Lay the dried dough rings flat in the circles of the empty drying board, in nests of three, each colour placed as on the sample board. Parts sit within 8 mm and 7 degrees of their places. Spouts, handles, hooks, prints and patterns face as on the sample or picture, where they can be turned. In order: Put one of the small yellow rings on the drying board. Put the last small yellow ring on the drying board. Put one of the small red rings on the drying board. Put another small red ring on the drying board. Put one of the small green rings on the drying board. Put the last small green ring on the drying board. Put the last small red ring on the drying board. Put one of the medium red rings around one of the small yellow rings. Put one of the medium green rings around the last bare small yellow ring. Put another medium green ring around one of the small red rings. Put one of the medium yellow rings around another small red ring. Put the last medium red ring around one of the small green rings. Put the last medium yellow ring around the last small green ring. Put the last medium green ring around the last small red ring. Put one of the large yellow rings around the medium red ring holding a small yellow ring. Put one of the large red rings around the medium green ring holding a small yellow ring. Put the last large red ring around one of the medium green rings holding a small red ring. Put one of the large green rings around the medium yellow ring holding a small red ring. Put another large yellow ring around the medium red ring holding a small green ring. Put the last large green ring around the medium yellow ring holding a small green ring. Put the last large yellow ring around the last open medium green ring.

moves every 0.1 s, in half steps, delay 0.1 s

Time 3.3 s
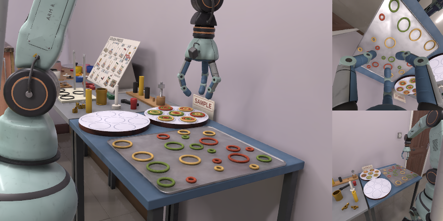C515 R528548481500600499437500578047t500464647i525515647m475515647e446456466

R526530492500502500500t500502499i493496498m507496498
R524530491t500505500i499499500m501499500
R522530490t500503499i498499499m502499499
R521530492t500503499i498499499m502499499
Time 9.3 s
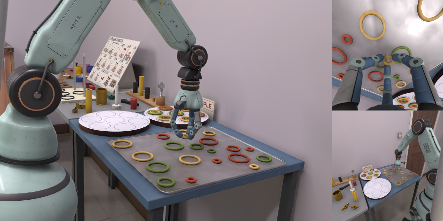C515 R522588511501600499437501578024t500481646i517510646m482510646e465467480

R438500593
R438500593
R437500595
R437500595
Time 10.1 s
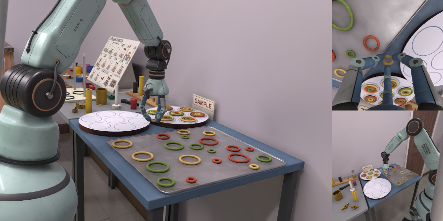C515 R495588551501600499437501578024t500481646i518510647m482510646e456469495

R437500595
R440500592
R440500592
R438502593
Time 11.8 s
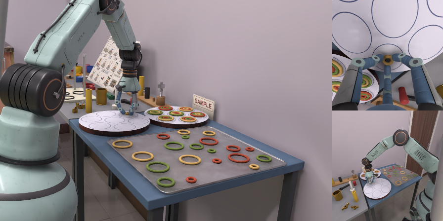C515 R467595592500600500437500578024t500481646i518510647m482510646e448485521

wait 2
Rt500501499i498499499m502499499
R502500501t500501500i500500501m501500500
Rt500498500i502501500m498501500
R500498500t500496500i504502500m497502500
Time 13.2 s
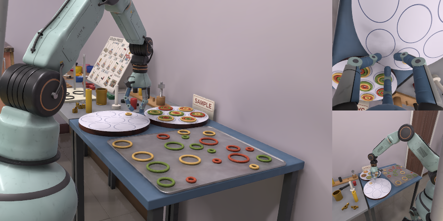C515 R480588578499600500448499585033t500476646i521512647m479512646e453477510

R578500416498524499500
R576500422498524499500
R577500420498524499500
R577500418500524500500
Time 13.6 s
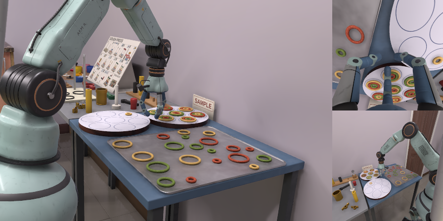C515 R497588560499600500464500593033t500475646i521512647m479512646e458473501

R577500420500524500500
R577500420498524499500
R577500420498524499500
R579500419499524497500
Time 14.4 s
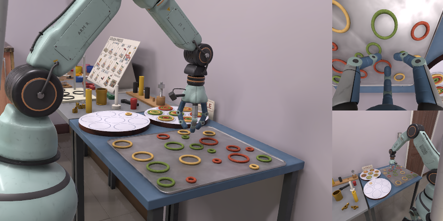C515 R531588525500600500500500600033t500475646i521512647m479512646e471473487

R577500420500524500500
R579500419498524499500
R577500418498524499500
R576500422499524497500
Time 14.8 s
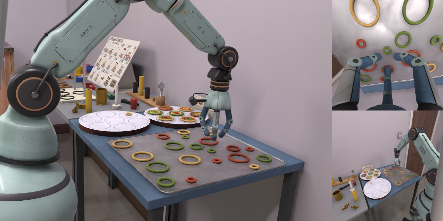C515 R548588507499600500518500598033t500475646i521512647m479512646e480477481

R577504418499524497500
R577508420500524500500
R571518428500524500500
R562528438498524499500
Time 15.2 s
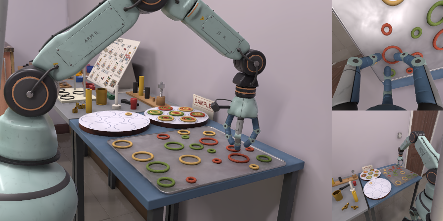C515 R565588489499600500536500593033t500475646i521512647m479512646e489484474

R539534460499520497500
R517530481499514497500
R504516495498508499500
hold
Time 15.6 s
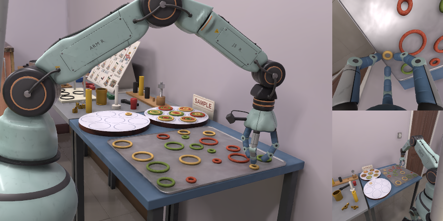C515 R574595480500600500549500587033t500475646i521512647m479512646e496492471

hold
hold
R495512502
R495522502
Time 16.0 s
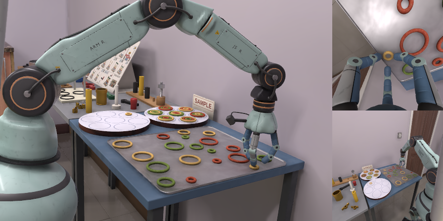C515 R574596480500600499550501586033t500475646i521512647m479512646e497493471

R497522501
R499518502
hold
R500504500
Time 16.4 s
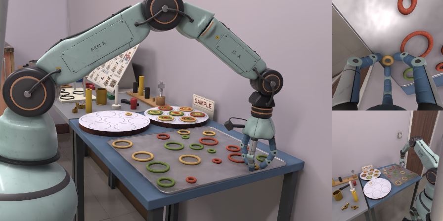C515 R573600480500600499550501586033t500475646i521512646m479512646e498494471

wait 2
Rt500504500i496498500m503498500
R500500500
Rt500505500i496498500m504498500
Rt500505500i496498500m504498500
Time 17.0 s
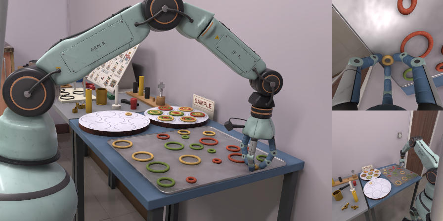C515 R573600480500600500550500586028t500478646i519511647m481511646e498494471

Rt500501499i497499499m502499499
Rt500502499i495497498m504498498
hold
Ri496498498
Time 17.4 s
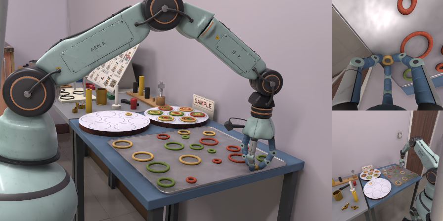C515 R573600480500600499550501586025t500480647i518510647m482511646e498494471

Rm503498499
R500498500
R500490500i497499499
R500478500
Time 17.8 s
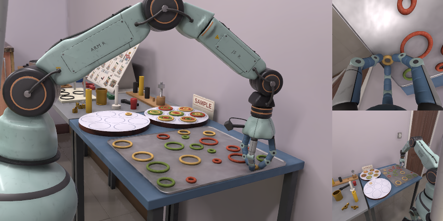C515 R573600480500600499550501586025t500480647i517510646m482510646e498494471

R490462509t500503499
R471448527
R451450548
R431466568t500502499i497498499
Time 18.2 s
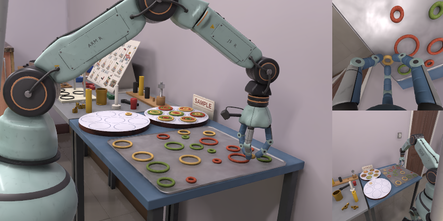C515 R569591484500600500550500586025t500480647i517510646m482510646e494489472

R421486575
R420496578
R420500578
R416500581
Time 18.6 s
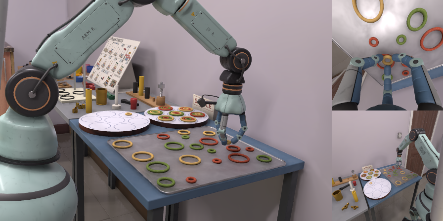C515 R554588498501600499550500586025t500480646i517510646m482510646e483479478

R417500579
R418500578
R418500578
R420500578
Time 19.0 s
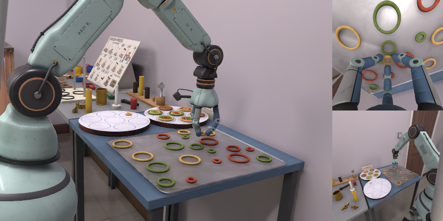C515 R536588516500600499550500586025t500480646i517510646m482510646e473473484

R419500580
R420500578
R421500577
R420500578
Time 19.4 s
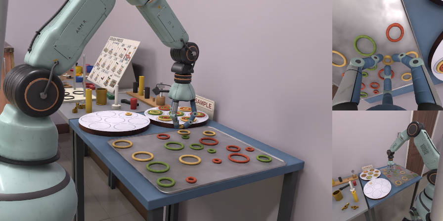C515 R517588535501600499550500586025t500480646i517510646m482510646e465471490

R419500580
R420500578
R420500578
R420500578m503497499
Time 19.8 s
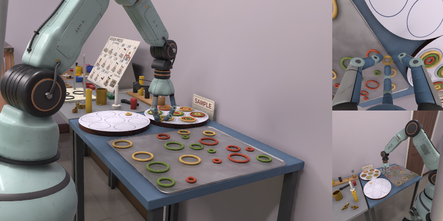C515 R499588552501600499550500586025t500480646i517510646m482510646e459471497

R421504577
R427508571
R443512556
R465516535
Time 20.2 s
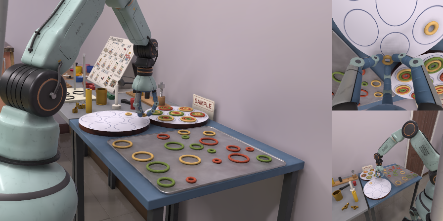C515 R482589568501600499550500586024t500480646i517510646m482510647e453473504

R482514516
hold
hold
hold
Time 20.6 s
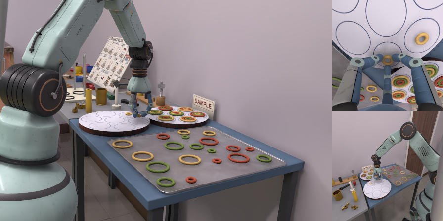C515 R479591572500600500550500586024t500480646i517510646m482510647e452475508

hold
R500512500
R500524500
R500524500
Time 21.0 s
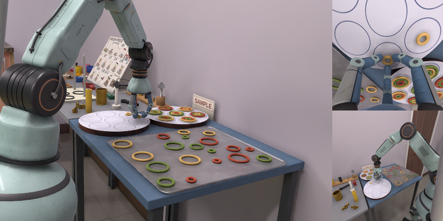C515 R479593572500600500550500586024t500480646i517510646m482510647e452475508

R500518500
R500510500
hold
hold
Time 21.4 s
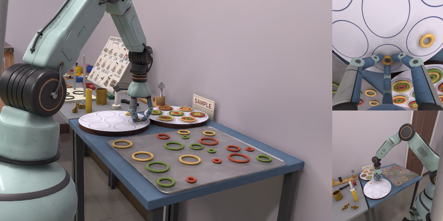C515 R479596572500600500550500586024t500480646i517510646m482510646e453477510

R500500500i498499499m502499499
Rt500501500i499500500m501500500
Rt500499500i501500500m499500500
R500498500t500497500i503501500m497501500
R500488500t500495500i504503500m496502500
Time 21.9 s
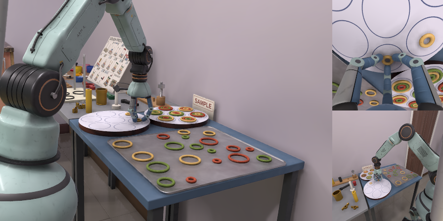C515 R479596572500600500550500586025t500479647i518510647m482510647e453477510

R503476497
R519466478500494500500i503502500m498502500
R536466452500490500500t500499500
R553476434500484500500m499501500
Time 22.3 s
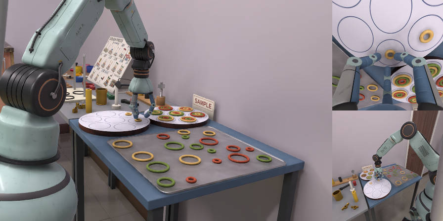C515 R481591570500600500549500587034t500474647i522513647m478512647e453474507

R562488424500480500500
R565496421500478500500
R564498419500476500500
R564500419498476499500
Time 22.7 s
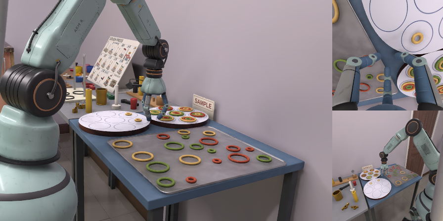C515 R495588552500600501534499594036t500474647i523513647m477513647e456470497

R563500421498478499500
R567500418498478499500
R566500420498478499500
R565500421500478500500
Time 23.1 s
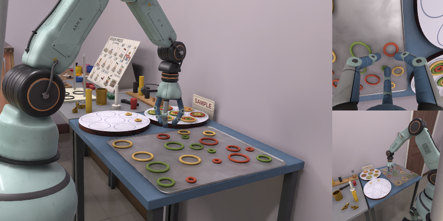C515 R509588534500600500518500598036t500474647i523513647m477513647e460468490

R566500420500478500500
R563500421499478497500
R563500421499476497500
R563500421498476499500
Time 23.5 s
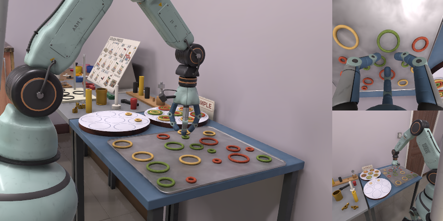C515 R523588517500600501501499600036t500474647i523513647m477513647e465468484

R566500420498478499500
R566504420498478499500
R563508421500478500500
R557520429501478498500
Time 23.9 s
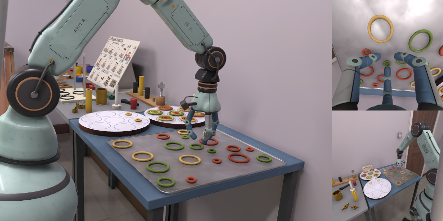C515 R537588499499600500484500599036t500474647i523513647m477513647e472470478

R550530441499478497500
R531532463499482497500
R514528484498486499500
R502516496
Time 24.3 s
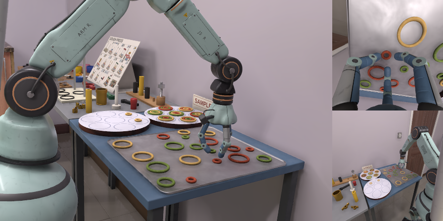C515 R546594488500600500469499595036t500474647i523513647m477513647e480475474

R500506500
hold
hold
R502510501
R503522499
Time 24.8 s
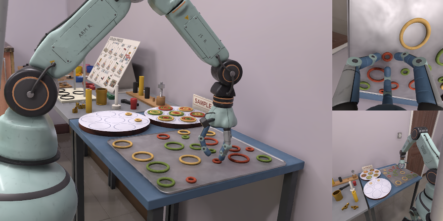C515 R546595488500600500468500595036t500474647i523513647m477513647e481476475

R503524499
R501518498
R500508500
R500502500
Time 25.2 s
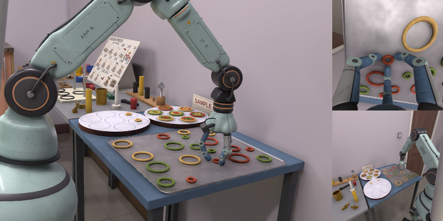C515 R547600488500600500468500595036t500474647i523513647m477513647e483478475

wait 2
Rt500505500i496498500m504498500
hold
Rt500505500i496498500m504498500
Rt500505500i496498500m504498500
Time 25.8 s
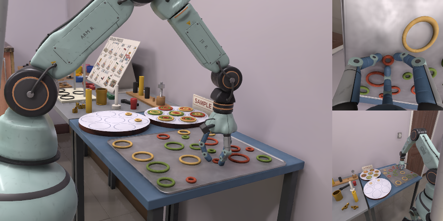C515 R547600488500600500468500595030t500478647i520512647m480512647e483478475

Rt500505500i496498500m504498500
Rt500501499i498499499m501499499
Rt500503498i495497497m504498497
hold
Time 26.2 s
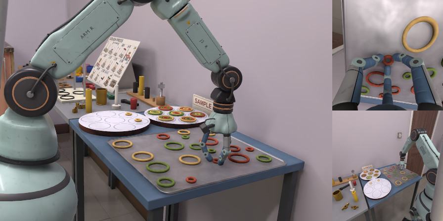C515 R547600488500600500468500595025t500481647i518511647m481511647e483478475

Ri496498499m504498499
Ri497498499
R500498500
hold
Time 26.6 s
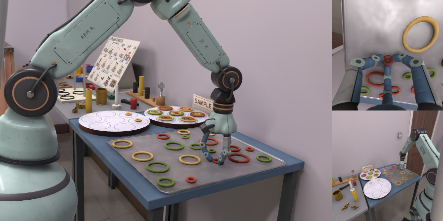C515 R547600488500600500468500595024t500481646i518510646m482510646e483478475

R500492500
R500480500
R492464509500498500500
R475448526
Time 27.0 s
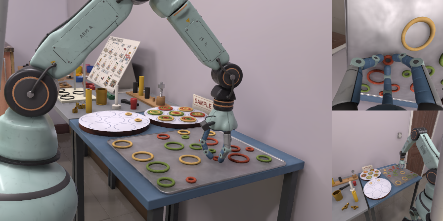C515 R546597488500600500468500595024t500481646i518510646m482510646e482477475

R456450546500498500500
R438466562
R427484571500498500500
R424494574502496501500
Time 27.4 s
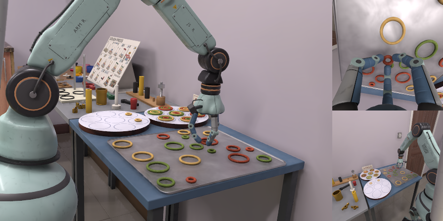C515 R536588499500600500466501594024t500481646i518510646m482510646e473471477

R425498576
R426500575499498502500
R425500576499496502500
R426500575
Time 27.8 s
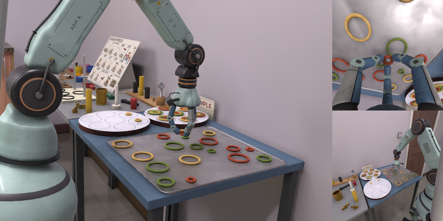C515 R519588515500600499464501593024t500481646i518510646m482510646e464467482

R423500576502498501500
R423500576502498501500
R426500575501496503500
R426500575
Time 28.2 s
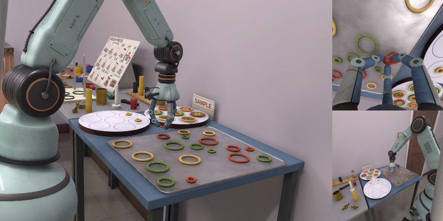C515 R503588532500600500462500593024t500481646i518510646m482510646e458465486

R425500576500496500500
R423500576
R423502576502498501500
R426500575501498503500
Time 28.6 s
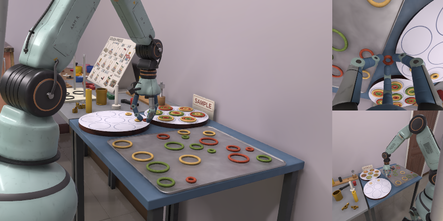C515 R486588548501600499460501592024t500481646i518510646m482510646e453466493

R429500573501496503500
R428500575
R425500576502498501500
R426500575502496501500
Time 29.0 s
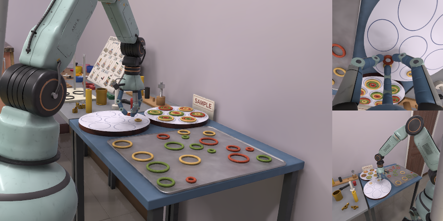C515 R472588563500600499458501591024t500481646i518510646m482510646e448468501

R427500573
R426502575500498500500
R429504572500496500500
R434508567
